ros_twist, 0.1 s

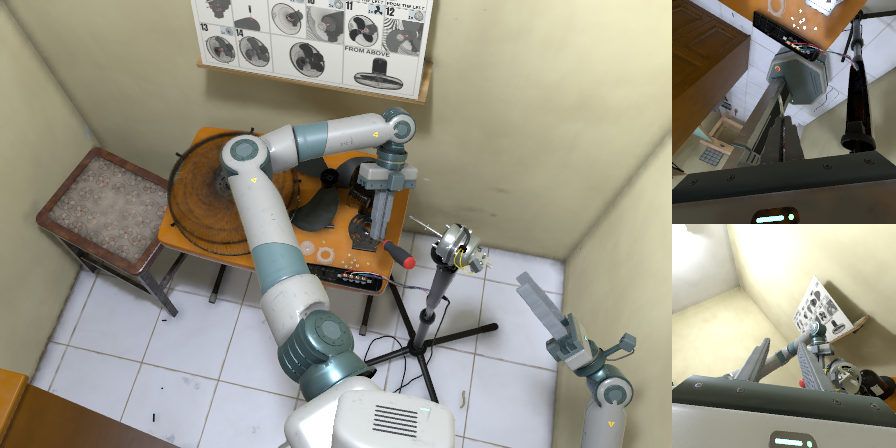R 481 147 1138, -19 90 38, 54 42 -73, 52. L 356 460 951, -49 -48 -73, 87 -25 -42, 4. Base. Camera -13 -29 2259, 21 39 -90, 85 -52 -3

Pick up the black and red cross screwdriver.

right_twist: {linear: {x: -0.047, y: -0.038, z: 0.092}, angular: {x: 0.31, y: -0.57, z: -0.42}}
right_gripper: {position: 0.052}
left_twist: {linear: {x: -0.021, y: -0.136, z: 0.190}, angular: {x: -0.22, y: 0.97, z: 0.57}}
left_gripper: {position: 0.000}
cmd_vel: {linear: {x: 0.000, y: 0.000}, angular: {z: 0.00}}
